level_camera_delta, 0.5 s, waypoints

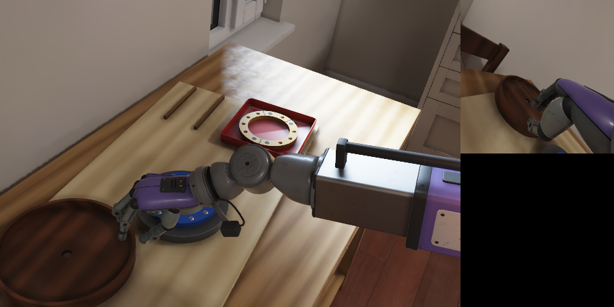R -97 631 565, -40 91 -1, -91 -40 -3, 21, tips 15 30 122, 24 66 123, 6 66 123, -9 32 78, -18 32 70. Base. Camera 1484, 6 62 78, 100 -10 0

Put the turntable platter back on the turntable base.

R499517499500500497499t500500500i500500500m500500500r500500499l500500500 B500500500
